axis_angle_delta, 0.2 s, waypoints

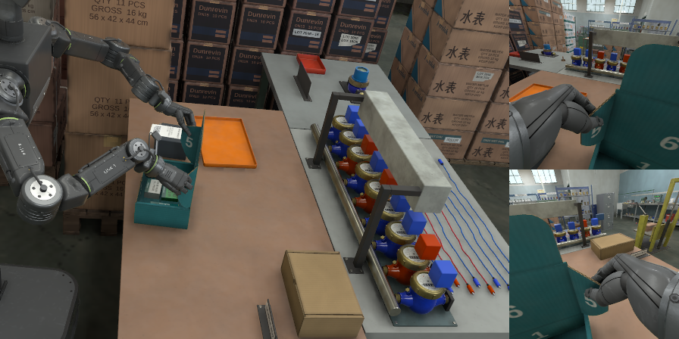R 575 -172 1033, 41 57 -71, 82 -58 1, 0, tips 13 33 104, 16 43 105, 4 43 104, -10 41 102, -24 39 92. L 573 107 1033, 44 -55 -71, -79 -62 0, 0, tips 14 -35 104, 15 -46 105, 3 -44 105, -10 -40 101, -24 -40 92. Base. Camera 525 -1578 2053, 14 82 -55, 98 -5 18

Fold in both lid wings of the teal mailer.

right position: -0.7 1.6 0.0; rotation: 0.12 0.00 -0.99 4.7; thumb: 0.3 2.6 -1.3; index: 0.0 -1.6 -0.8; middle: 0.0 -0.6 -0.3; ring: 0.0 -0.3 -0.2; little: 0.1 -0.1 0.0
left position: 0.0 -1.4 -0.1; rotation: -0.40 0.54 -0.74 0.4; gripper: 0.0; thumb: 0.2 -2.7 -1.5; index: 0.1 1.8 -0.8; middle: 0.1 0.9 -0.5; ring: 0.0 0.2 -0.1; little: 0.1 0.1 0.0
base: 0.0 0.0 0.0
